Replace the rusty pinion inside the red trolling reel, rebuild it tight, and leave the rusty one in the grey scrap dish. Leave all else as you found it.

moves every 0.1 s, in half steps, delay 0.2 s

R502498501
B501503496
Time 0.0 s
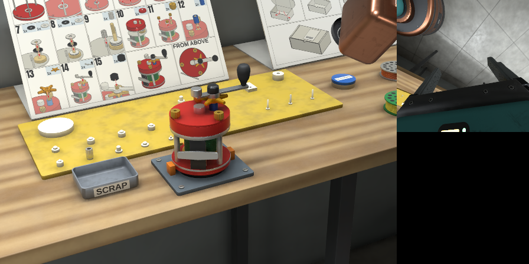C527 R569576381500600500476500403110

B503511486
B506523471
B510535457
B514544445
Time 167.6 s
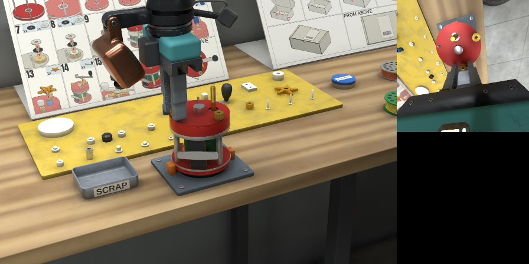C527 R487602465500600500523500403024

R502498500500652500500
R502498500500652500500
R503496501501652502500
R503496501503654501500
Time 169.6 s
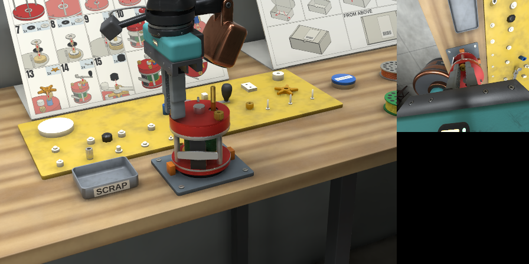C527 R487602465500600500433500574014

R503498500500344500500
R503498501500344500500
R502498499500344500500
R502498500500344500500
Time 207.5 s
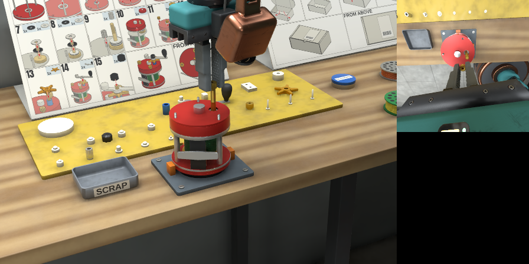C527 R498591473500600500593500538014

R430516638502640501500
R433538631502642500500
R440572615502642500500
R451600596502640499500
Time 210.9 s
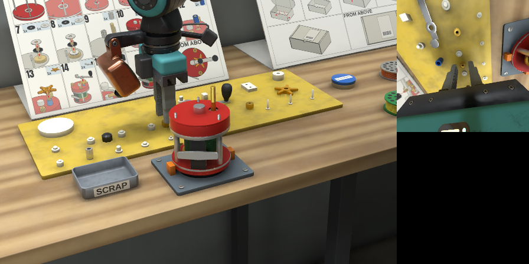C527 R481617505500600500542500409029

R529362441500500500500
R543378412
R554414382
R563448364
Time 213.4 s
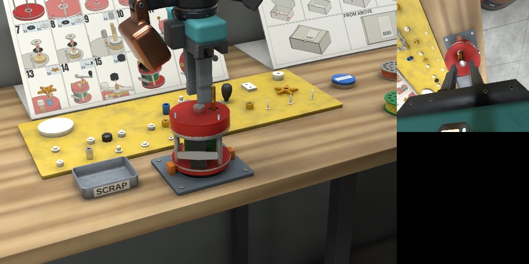C527 R497600469500600500542500409029

hold
hold
hold
R502498501500500500480
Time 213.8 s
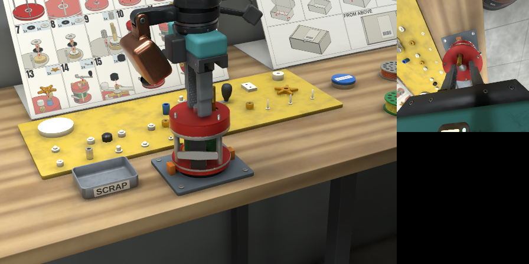C527 R497603469500600500542500409029

hold
hold
hold
hold
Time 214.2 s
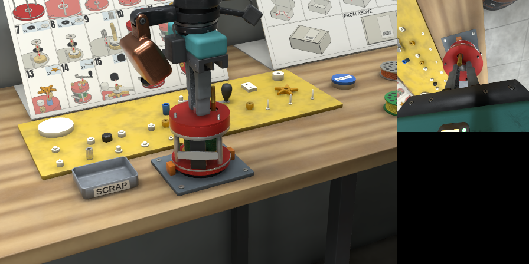C527 R497603469500600500542500409017

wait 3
R502500501
hold
hold
R503476499
R503454499
R503430499
R503420499
R502416501
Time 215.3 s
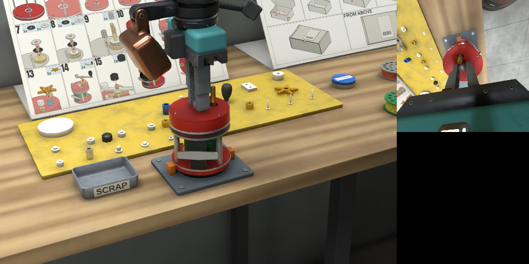C527 R497596469500600500542500409017

R500416504
R490422517
R474434537
R449454567
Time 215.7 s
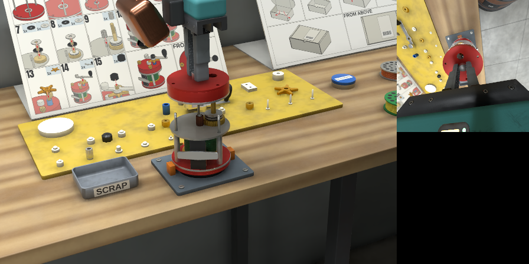C527 R496584470500600500542500409017

R430474595
R414486615
R407496625
R406504628
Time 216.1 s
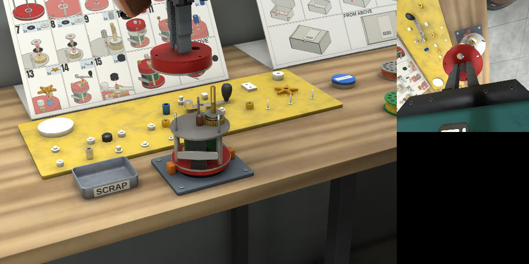C527 R487580482501600500542499409017

R407516627
R411538622
R418564612
R431594594
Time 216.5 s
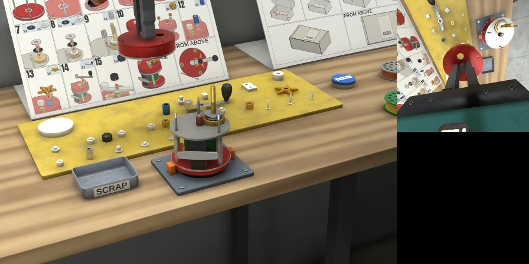C527 R470584503501600500542499409017

R447618572
R465626548
R480624530
R491602516
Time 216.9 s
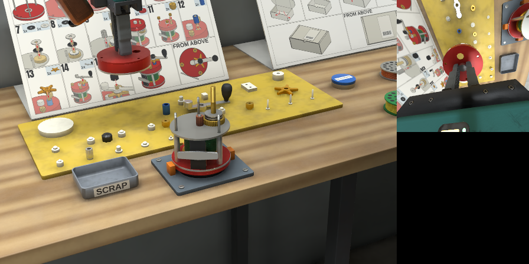C527 R462599514501600500542499409017

R498580508
R501548503
hold
hold
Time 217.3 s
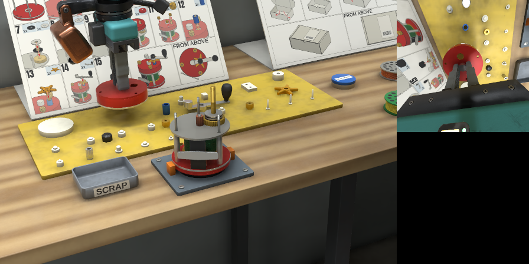C527 R460613516500600500542500409017

hold
hold
hold
R503512499
R503526499
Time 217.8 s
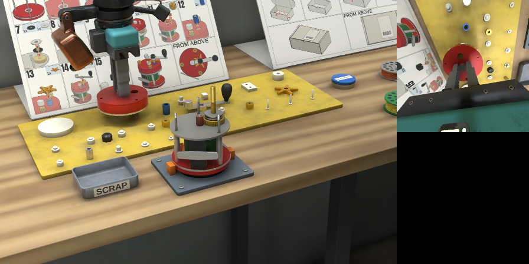C527 R460615516500600500542500409017

R503534499
R502532501
R502520501
R502510501499500502514
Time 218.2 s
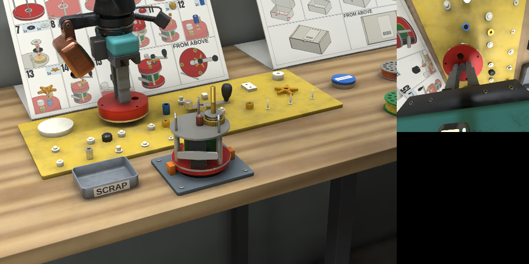C527 R460620516500600500542500409017

hold
hold
R503498499
hold
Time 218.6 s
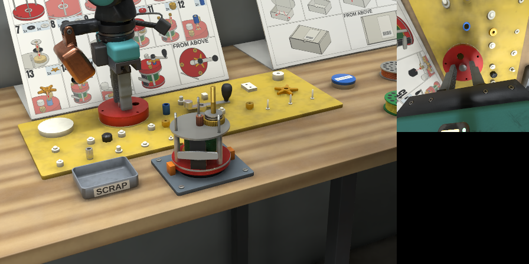C527 R460621516500600500542500409031

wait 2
R502476501
R502456501
R503430499
R507414494500500500491
R517396482
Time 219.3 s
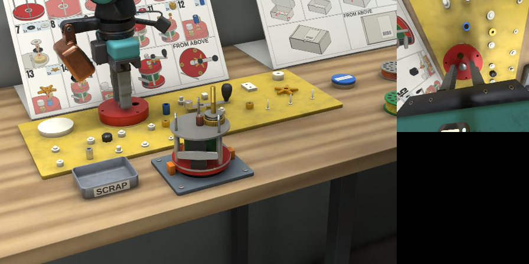C527 R460618516500600500542500409031

R530386463
R550390439
R567406416
R583430397
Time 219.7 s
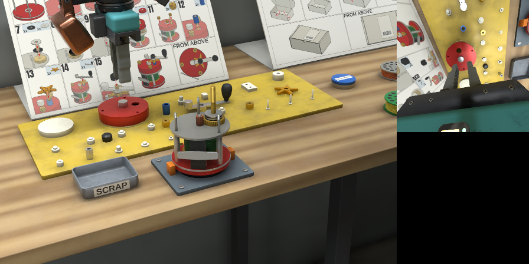C527 R463603513500600500542500409022

R590452385
R595474379
R598486378
R598494378
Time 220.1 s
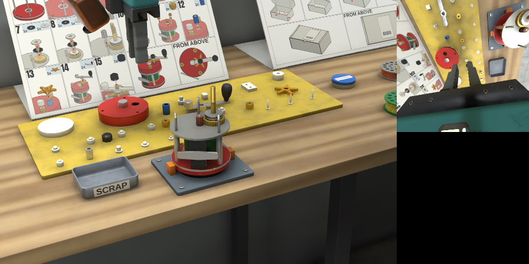C527 R474592498500600500542500409022

R597498380
R587514393
R572530410
R549544441
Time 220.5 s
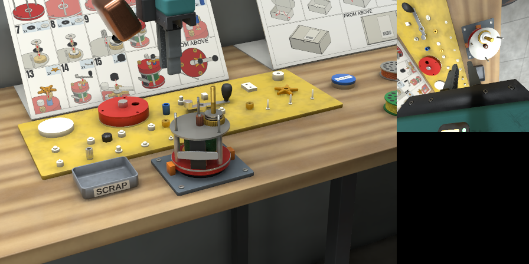C527 R491592477500600500542500409022

R528548467
R513536486
hold
hold
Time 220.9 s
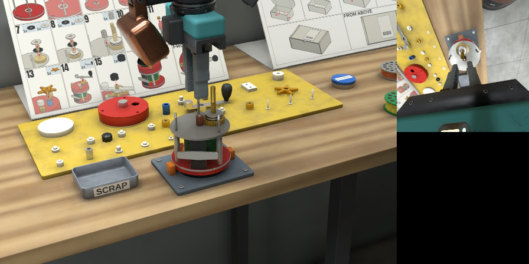C527 R496599470500600500542500409022

hold
hold
R503514499
R503530499
